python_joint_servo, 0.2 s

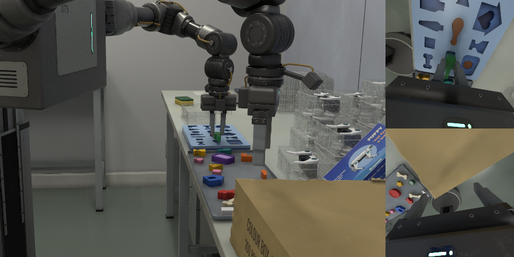R joints 109 22 -114 87 -75 19 154, 582 -206 204, 0 0 -100, 0 -100 0, 110. L joints 94 79 -114 108 -71 -5 47, 373 536 59, 0 -1 -100, 95 32 0, 21. Torso joints 692. Camera 656 -1138 452, -21 95 -22, 98 22 2
right.servo_j([1.904, 0.380, -1.985, 1.511, -1.303, 0.325, 2.681])
right.gripper.move(0.110)
left.servo_j([1.642, 1.376, -1.982, 1.888, -1.239, -0.086, 0.822])
left.gripper.move(0.021)
torso.move(0.692)

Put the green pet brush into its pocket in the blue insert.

left.servo_j([1.626, 1.378, -1.986, 1.885, -1.218, -0.098, 0.823])
left.gripper.move(0.000)
